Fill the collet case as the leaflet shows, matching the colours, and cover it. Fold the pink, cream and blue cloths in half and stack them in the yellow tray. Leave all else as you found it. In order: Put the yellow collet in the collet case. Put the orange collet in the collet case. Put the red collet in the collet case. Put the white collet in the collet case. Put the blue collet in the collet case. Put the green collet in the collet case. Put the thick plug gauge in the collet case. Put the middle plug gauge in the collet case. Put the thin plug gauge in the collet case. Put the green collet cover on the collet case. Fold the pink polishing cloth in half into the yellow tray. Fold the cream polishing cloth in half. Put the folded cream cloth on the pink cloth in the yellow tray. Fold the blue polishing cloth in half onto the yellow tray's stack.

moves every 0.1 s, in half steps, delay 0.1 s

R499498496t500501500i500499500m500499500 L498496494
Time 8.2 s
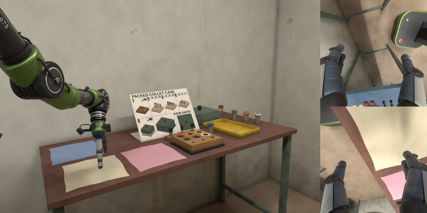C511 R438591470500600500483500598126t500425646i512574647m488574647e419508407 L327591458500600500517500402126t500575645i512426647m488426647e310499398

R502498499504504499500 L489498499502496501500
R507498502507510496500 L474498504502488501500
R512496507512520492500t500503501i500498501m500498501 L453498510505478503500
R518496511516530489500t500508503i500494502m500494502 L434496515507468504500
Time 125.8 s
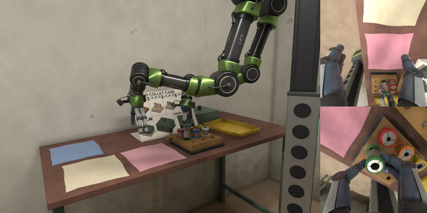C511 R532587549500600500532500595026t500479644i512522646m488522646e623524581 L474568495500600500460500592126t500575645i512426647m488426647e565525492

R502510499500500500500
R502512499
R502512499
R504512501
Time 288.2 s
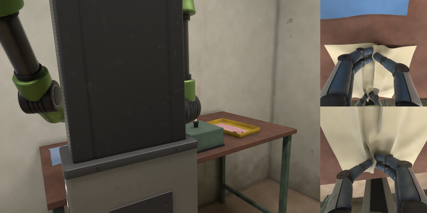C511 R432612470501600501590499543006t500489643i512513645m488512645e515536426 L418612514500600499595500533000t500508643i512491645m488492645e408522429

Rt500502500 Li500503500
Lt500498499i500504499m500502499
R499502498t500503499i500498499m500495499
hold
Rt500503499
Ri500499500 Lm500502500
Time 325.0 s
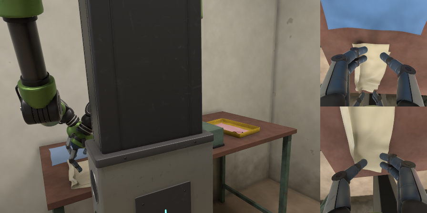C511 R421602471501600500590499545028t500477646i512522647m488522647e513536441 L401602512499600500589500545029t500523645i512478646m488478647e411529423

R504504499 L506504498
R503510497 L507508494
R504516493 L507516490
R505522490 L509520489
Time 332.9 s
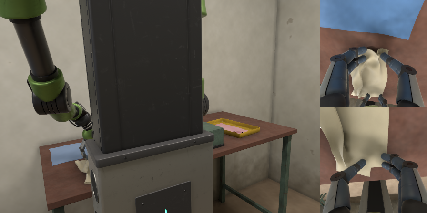C511 R441611479501600501588499548034t500474646i512525646m488526647e523536436 L413611520492600495588509547031t500525645i512476647m488476646e415524434

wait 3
R499500498 L501500498
R499502498
L501500498
R501504498 L501502498
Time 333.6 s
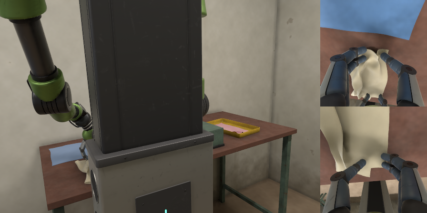C511 R441611479501600501588499548034t500474646i512525646m488526647e523536436 L413611520492600496588509547032t500525645i512476647m488476646e415524434

hold
R501504498 L501500498t500501501
hold
hold
R502502499m500499500 Lt500502501
L501502498
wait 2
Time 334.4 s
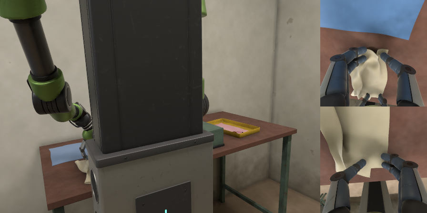C511 R441612479501600501588499548034t500474645i512525646m488526647e523536436 L413611520493600496588509548031t500524646i512476647m488476646e415524434

Rt500499501 Lt500505500i500498500m500498500
hold
L504500499t500508500i500497500m500497500
Rt500499500 L507500502t500510501i500496500m500496500
L509500503t500510501m500496500
L509500503t500512501i500494500m500494500
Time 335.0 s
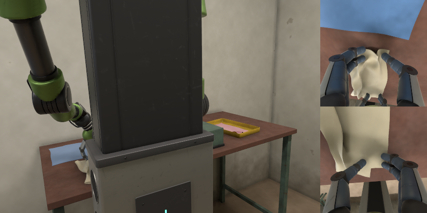C511 R441612479501600501588499548034t500474646i512525646m488525647e523536436 L413611520493600496588509548038t500528645i512473647m488473647e415524434

L511500503t500511500i500496500m500496500
L511500503t500515500i500493500m500494500
L514500504i500496500
L514500504t500515500i500493500m500493500
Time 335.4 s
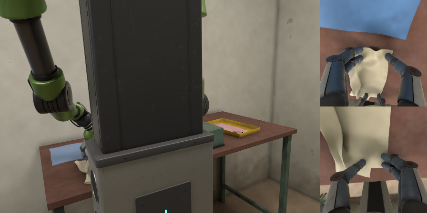C511 R441612479501600501588499548034t500474645i512525646m488525647e523536436 L414611521493600496588509548052t500536645i512468647m488468647e415524435

L514500504m500494500
L512500505t500514499i500492500m500492500
L512500505
Rt500498500 L512500505t500512499i500493500m500493500
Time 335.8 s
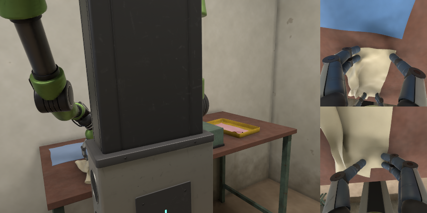C511 R441612479501600501588499548034t500474645i512525646m488525647e523536436 L416611522493600496588509547069t500547645i512461647m488461647e416523436

L512500505t500510500i500494500m500494500
L510500505t500509500i500493500m500493500
Rm500499500 L509500503t500507500i500493500m500493500
Rt500499501 L509500502
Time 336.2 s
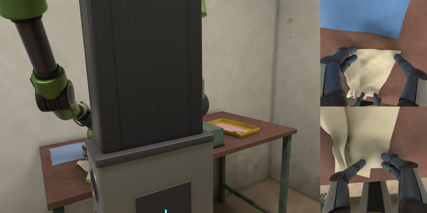C511 R441612479501600501588499548035t500473645i512525646m488525647e523536436 L418611523493600496588509547088t500558645i512453647m488453647e416523437

L509500502t500503500
Lt500501500
Lt500499500
Lt500498500
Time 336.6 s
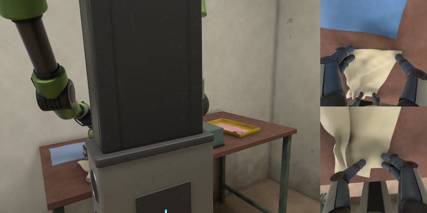C511 R441612479501600501588499548034t500473646i512525646m488525647e523536436 L419611523493600496588508547094t500560645i512449647m488448647e417522437

Lt500497500
Lt500497500
Lt500496501
Rm500500499 L501496498i500501500m500501500
R499502498t500499500 L501488498t500490501i500506500m500506500
